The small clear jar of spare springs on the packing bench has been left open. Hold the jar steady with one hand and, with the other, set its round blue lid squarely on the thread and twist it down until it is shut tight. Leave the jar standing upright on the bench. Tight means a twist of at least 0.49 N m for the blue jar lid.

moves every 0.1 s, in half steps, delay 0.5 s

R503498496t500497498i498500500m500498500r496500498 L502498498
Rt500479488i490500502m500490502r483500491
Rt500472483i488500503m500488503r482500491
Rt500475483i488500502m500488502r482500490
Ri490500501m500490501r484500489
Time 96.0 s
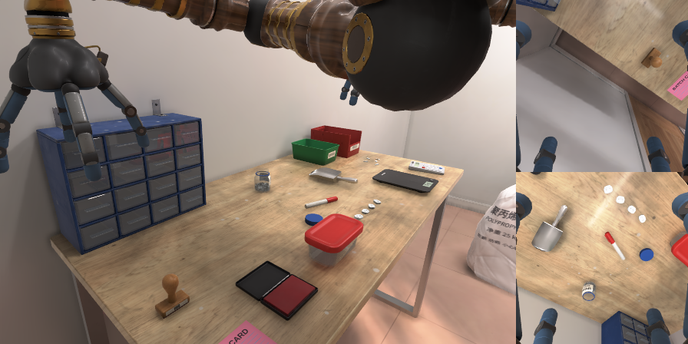C520 R593527494495600501423496436195t500390679i609500679m500609679r391500679e684472438 L420538377499600507580497560195t500610679i610500679m500390679r390500679e504478432

Ri492500500m500492500r487500490
Ri492500500m500492500
Ri492500499m500492499r496500497
Ri492500499m500492499
Ri492500499m500492499
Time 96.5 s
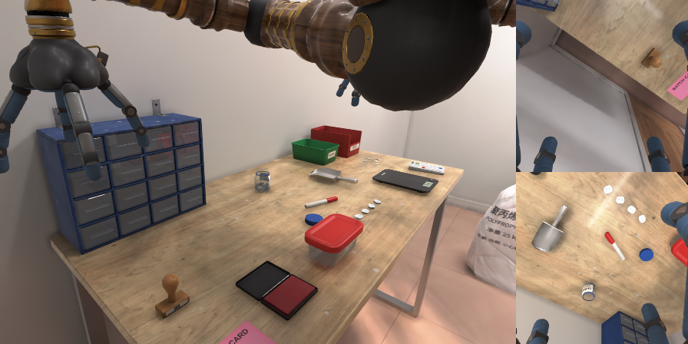C520 R593527494495600500423496436195t500361661i596500682m500596682r371500669e684472438 L420538377499600507580497560195t500610679i610500679m500390679r390500679e504478433

Ri492500499m500492499
Ri493500498m500493498
hold
hold
hold
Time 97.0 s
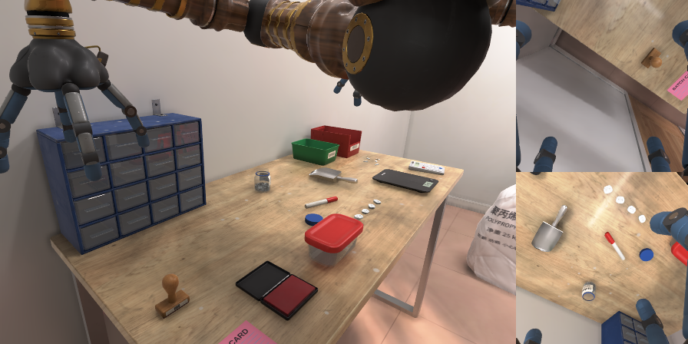C520 R593527494495600500423496436195t500359658i583500681m500583681r360500660e684472438 L420538377499600507580497560195t500610679i610500679m500390679r390500679e504478433

hold
R505498495
hold
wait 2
R498502500502498502500 L514500504500498500500t500497500i496500500m500504500r504500500
R492508501505494507500 L526502512500494500500t500491500i491500500m500509500r509500500
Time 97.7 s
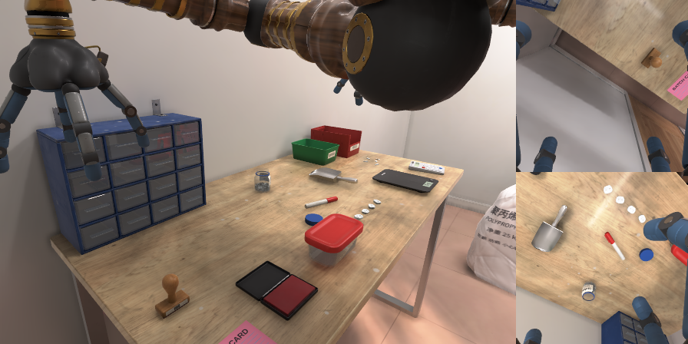C520 R593527494495600500423496436195t500359658i575500679m500575679r360500660e684472438 L420538377499600507580497560195t500610679i610500679m500390679r390500679e504478433

R486516502506490511500 L541504523500492500500t500488500i488500500m500512500r512500500
R481520505510488514500 L552506530500490500500t500490500i489500500m500511500r511500500
R473526506514486516500 L565510538500488500500t500493500i489500500m500511500r511500500
R467532507515484519500 L576514544498484498500t500495500i489500500m500511500r511500500e595522517
R462536508517482521500e516546502 L583514549498482498500t500495500i489500500m500511500r511500500e611526515
R460538508519480521500e516548502 L589516552498482498500t500494500i489500500m500511500r511500500e614530508
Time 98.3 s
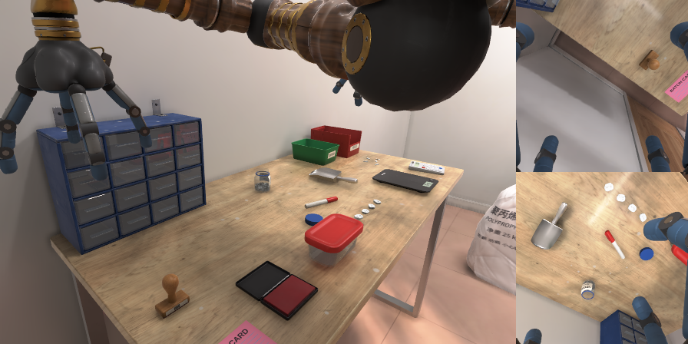C520 R591528494493600502425496434195t500359658i575500679m500575679r360500660e685473438 L423538378499600507579497562191t500606679i605500679m500395679r395500679e507479434

R460538508521480521500e518556501 L591518555500482498500t500492500i489500500m500511500r511500500e621534503
R458538510523480522500e520562499 L591520555500480498500t500492500i489500500m500512500r511500500e623524493
R458540510525480522500e517562497 L591520555498480498500t500491500i488500500m500512500r512500500e628490482
R458540510525480522500 L589520554499482496500t500491500i488500500m500512500r512500500e625490477
R460540510525482520500 L589522554500482498500t500491500i488500500m500512500r512500500e616518471
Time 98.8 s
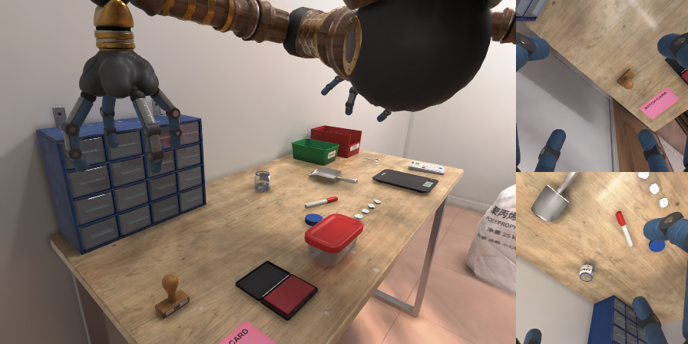C520 R582536497477597511436494423195t500359658i575500679m500575679r360500660e689483438 L441542390498600506570497572159t500592679i587500679m500413679r413500679e530485438

R458542510526484518500 L589524552500482498500t500491500i488500500m500512500r512500500e612536467
R456542509527484518500 L589526554500482498500t500491500i488500500m500512500r512500500e612534459
R456544509527484518500 L587528554500480498500t500489500i495500500m500505500r505500500e604534456
R458542512527484518500 L585528554498480498500t500488500i494500500m500505500r506500500e597532452
R458540512529486519500 L585530552500482498500t500488500m500504500
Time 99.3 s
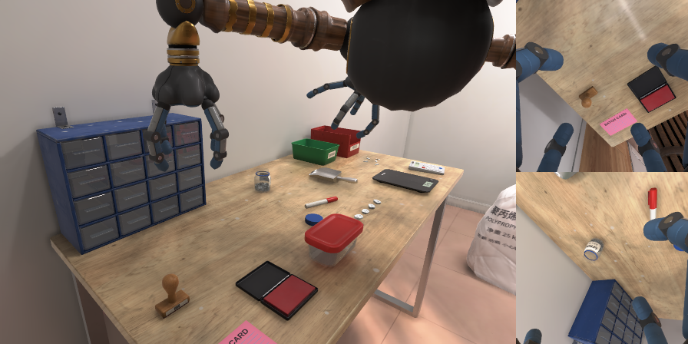C520 R570547501456587524453500412195t500359658i575500679m500575679r360500660e694497438 L465548405499600504555497583128t500579679i569500679m500431679r431500679e563487435

R458548510530486517500 L585536552500482498500t500496499i494500499m500506499r506500499
R458542512532488517500 L583534553500480498500t500485496i476500493m500524493r524500493
R457544514532490517500 L583538551500480498500t500495500i499500500m500501500r501500500e565526445
R455546513532490515500 L581542549500482498500t500490498i491500497m500509497r509500497e559522446
R455544513532490515500 L579544549500482498500t500503502i512500503m500488503r488500503e555522448
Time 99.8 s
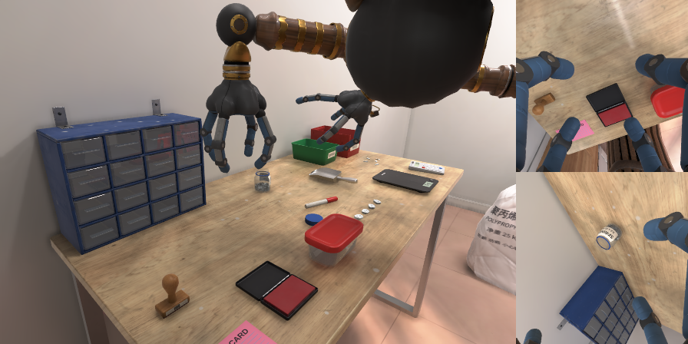C520 R558557505439571534466516407195t500359658i575500679m500575679r360500660e695513436 L489555421498600503539498592099t500563679i556500679m500444679r444500679e593496424

R457544514532492515500 L579548549500480498500i508500502
R457546514532494515500 L576554546500480498500
R457548514534494515500 L572558544500482498500
R459546514532494513500 L565562538500482498500t500501500m500499500r499500500
R463542515529496511500 L556562533500484498500e516520476
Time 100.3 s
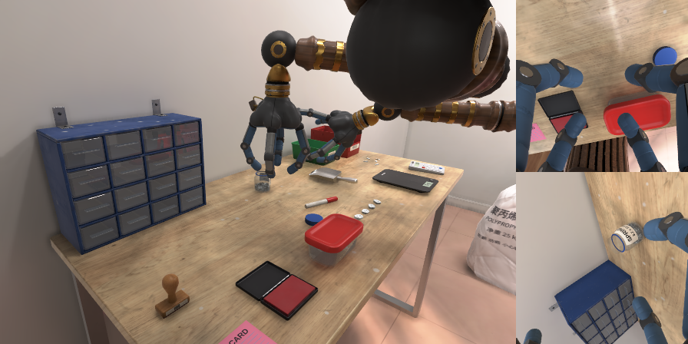C520 R546569510425550543474537411195t500359658i575500679m500575679r360500660e692533432 L513566435499600502521499598073t500549678i544500677m500456677r456500677e614504408

R468534511525498510500 L543556525500486498500
R474530508521500509500 L531548519502488498500
R481522507517502507500 L521538511502492500500
R487516504511502506500 L513528506500494500500
R494508501506500503500 L504514501
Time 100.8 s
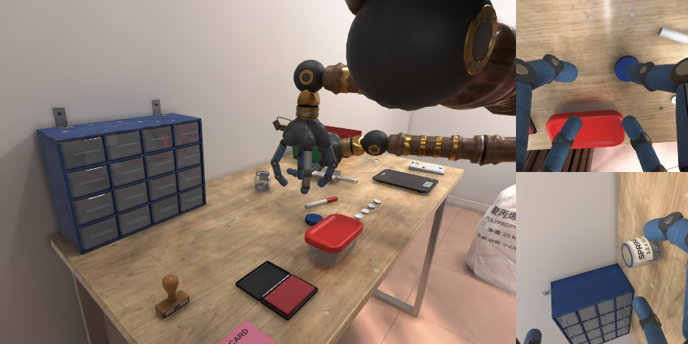C520 R534580514416526548474559424195t500359658i575500679m500575679r360500660e682551427 L533581448499600500503500600084t500552679i552500679m500448679r448500679e624512395

L500504498
hold
hold
hold
R498498498
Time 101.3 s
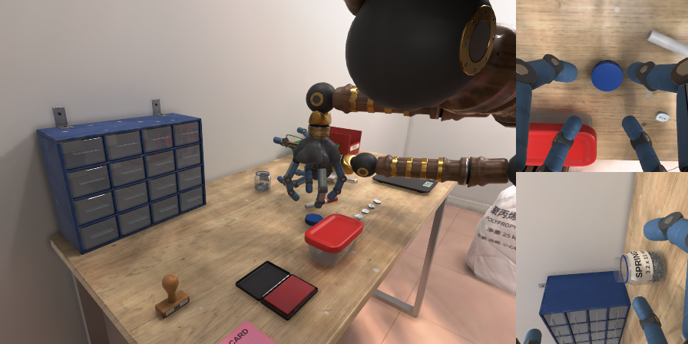C520 R528587517414511551471570435195t500359658i575500679m500575679r360500660e672562422 L542594453500600499493501600085t500552679i552500679m500448679r448500679e626517391

R496498497
R494498499 L496498497
hold
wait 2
L502512498t500497500i497500500m500502500r502500500
L504528499t500495500i495500500m500505500r505500500
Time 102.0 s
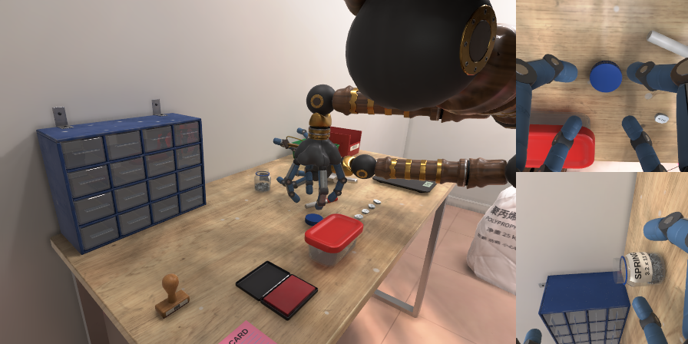C520 R528588518414510550470570435195t500359658i575500679m500575679r360500660e672563422 L542594453500600500492500600085t500552679i552500679m500448679r448500679e626517391

L506542499t500495500i495500500
L506546499t500496500m500505500r505500500
L502548498t500493498i491500497m500509497r509500497
L502546500t500499500i499500500m500501500r501500500
L502538498m500499501r499500501
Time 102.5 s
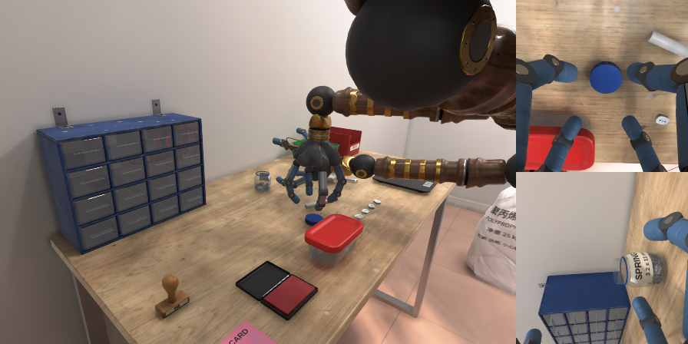C520 R527587518414510550470570435195t500359658i575500679m500575679r360500660e671562422 L542596453500600500492500600082t500551679i550500679m500449679r449500679e626518391

L500526498e495508503
L498512498
hold
hold
hold
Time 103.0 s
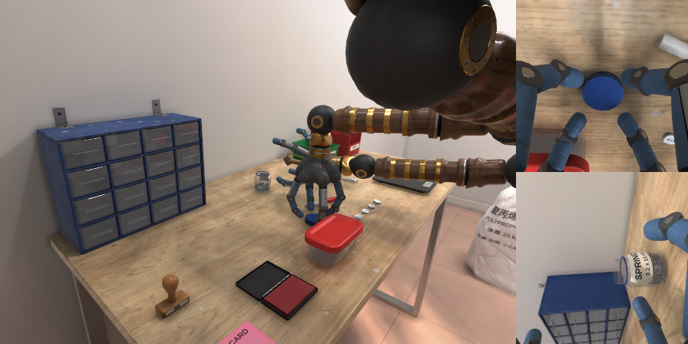C520 R527588518414510550470570435195t500359658i575500679m500575679r360500660e671562422 L544609454500600499492501600068t500544678i543500678m500456678r456500678e625524390

L500500498t500494500i495500500m500506500r506500500
L500502498t500489500i489500500m500511500r512500500
Lt500488500i488500500m500512500r513500500
Lr508500500
Lt500489495i484500493m500517493r516500493
Lt500476487i466500481m500535480r534500480
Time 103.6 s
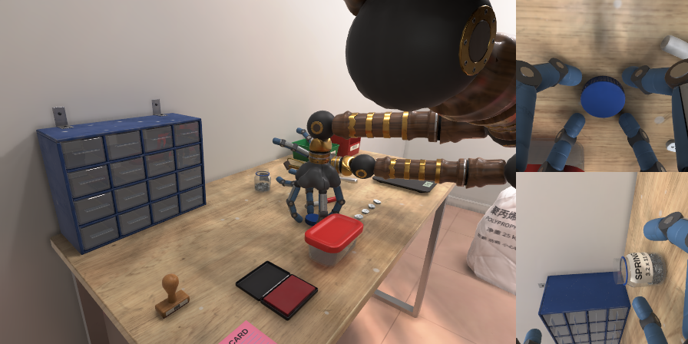C520 R527588518414510550470570435195t500359658i575500679m500575679r360500660e671563422 L544612453500600500492500600071t500545679i545500679m500454679r454500679e625525390

Lt500466478i453500467m500548466r547500466
Li453500467m500548466r547500467
Lt500466479i453500467m500548466
L498496498r547501467
L498478500500498500500t500467479m501549465
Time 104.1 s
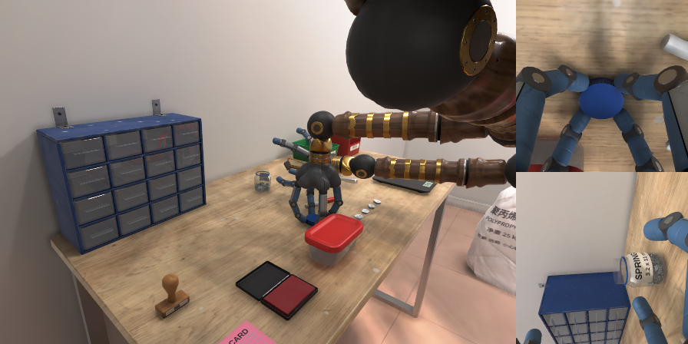C520 R527588518414510550470570435195t500359658i575500679m500575679r360500660e671562422 L544612453500600500492500600048t500533678i534500678m500466679r466500678e625525390

L498458500
L498446498500496500500
L499440496500494500500
L498432498500494500500
L498426498500494500500
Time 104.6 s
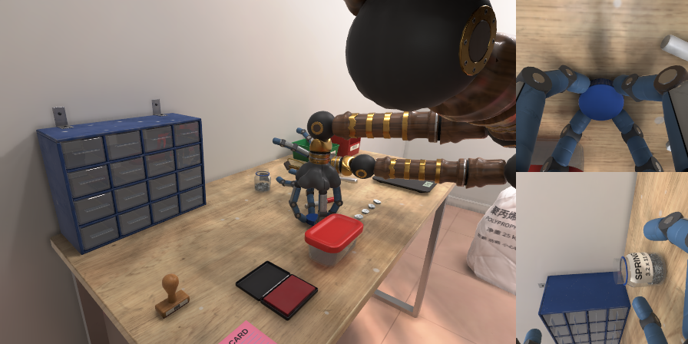C520 R527587518414510550470570435195t500359658i575500679m500575679r360500660e671563422 L544611453500600500492500600045t500532677i533500677m500466678r467499677e625526390

L498422498500494500500
L500418498500494500500e500452510
L498414500500494500500e500448510
L496410501498494500500e493448517
L490410511498494500500e488452522
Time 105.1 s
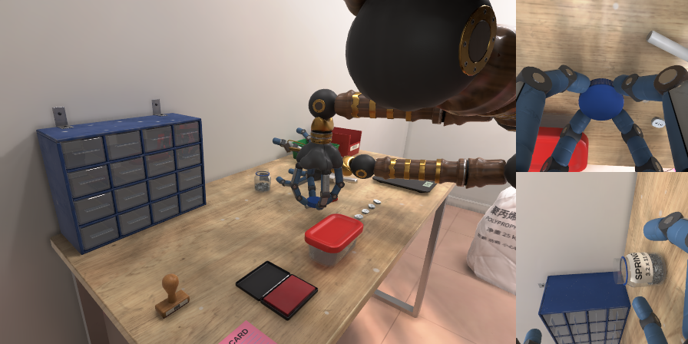C520 R527587518414510550470570435195t500359658i575500679m500575679r360500660e671563422 L544595454500600500488500599045t500532677i533500677m500466678r467499677e627518390

Re495496503 L482414526500494500500e479454533
R497500493 L469424544500492500500e462460551
R494504487e496502501 L460440559498492500500i453499467r547502467e450466561
R489508480 L452460572500492500500e441476566
R485510477 L447480579500492500500e433486568
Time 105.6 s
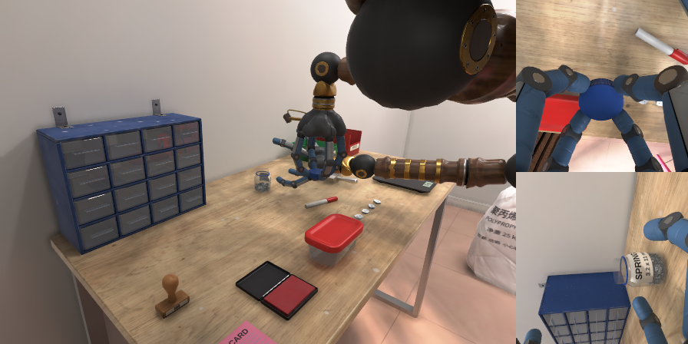C520 R527588518414510550470570435195t500359658i575500679m500575679r360500660e671562422 L544572454500600500482500598045t500532677i533500677m500466678r467499677e628505392

R482512475e484522485 L445492582502492498500
R479512477e478514486 L447496583502492498500
R474512482e473508490 L447498581502494500500
R472518485e468510495 L449502579502494500500
R471512493e465502501 L451502577504492501500
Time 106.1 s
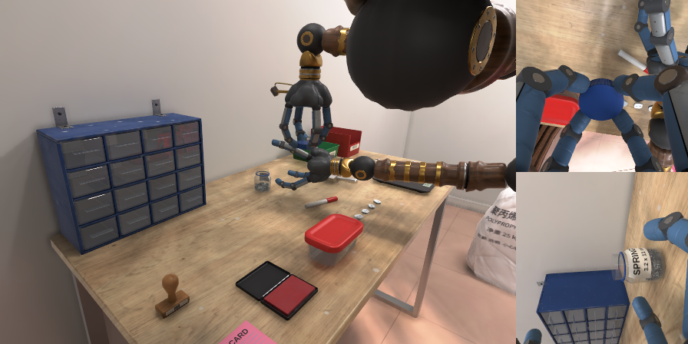C520 R526589515414511550470570435195t500359658i575500679m500575679r360500660e671565420 L534556470499600499475501597045t500532677i533500677m500466678r467500677e618494404

R470512499e463496506 L452502573504492501500
R469508503 L454504572502494498500
R470506508 L457506568502494498500
R470504510 L460512563504494501500
R470504510e458486512 L465520557504494501500
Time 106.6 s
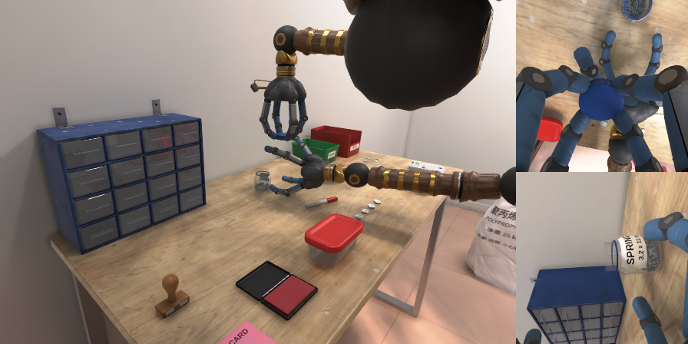C520 R519593511414511550471570435195t500359658i575500679m500575679r360500660e666571416 L520555493500600498468501595045t500532677i533500677m500466678r467500677e598492420

R474502510e456488509 L475534541
R474498512e456482511 L486544524502496498500
R476498508e462480512 L496548512504496501500
R487498506e472486508 L502546502504496501500
R498498502e485492506 L505528497
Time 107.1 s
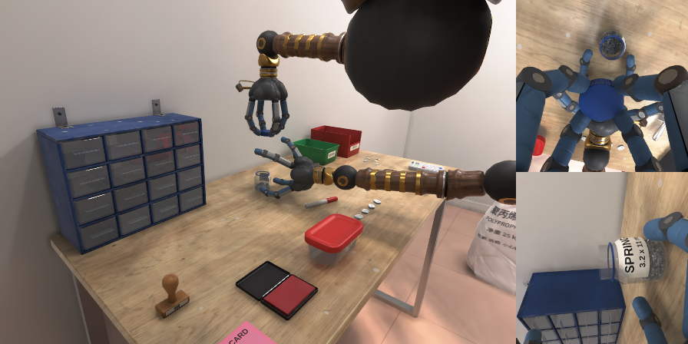C520 R511596513414510550471570435195t500359658i575500679m500575679r360500660e657569418 L508557512499600499462501593045t500532677i533500677m500466678r467500677e577493431

Re491494505
R503498496
hold
hold
hold
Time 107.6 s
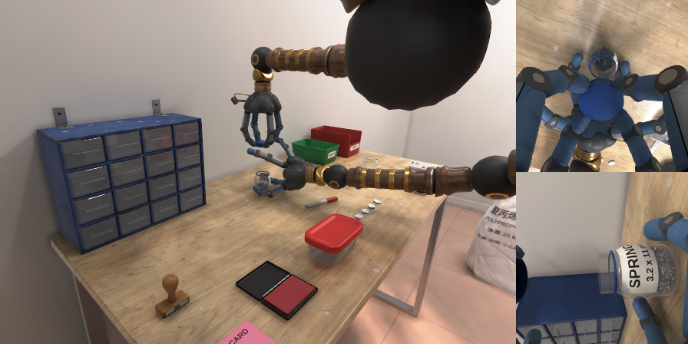C520 R505596516414510550471570435195t500359658i575500679m500575679r360500660e649566420 L504569517500600500459500591045t500532677i533500677m500466678r467500677e569498434

L503498496
R505500497 L505498497
hold
R503498496
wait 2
Ri483500501m500483501
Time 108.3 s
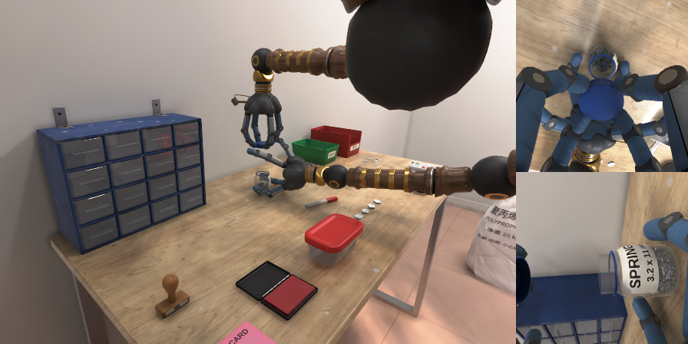C520 R506596516414511550470570435195t500359658i575500679m500575679r360500660e648566420 L505569517500600500459500591045t500532677i533500677m500466678r467500677e570499434

Ri491500504m500491504 Li453498467m502549465r547503468
Ri490500503m500490503
Ri487500501m500487501
Ri484500500m500484500
Ri484500499m500484499
Ri484500498m500484498
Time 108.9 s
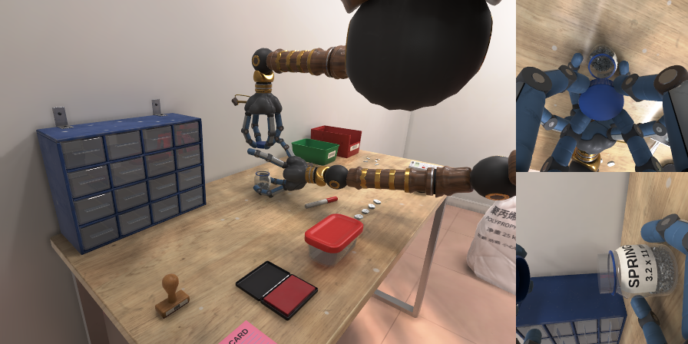C520 R506596516414511550470570435189t500359658i567500679m500567679r360500660e649566420 L505569517500600500459500591045t500532677i533500677m500466678r467500677e570499434

Ri484503498m503484498
Ri487505498m505487498
Ri489507498m507490498
hold
hold
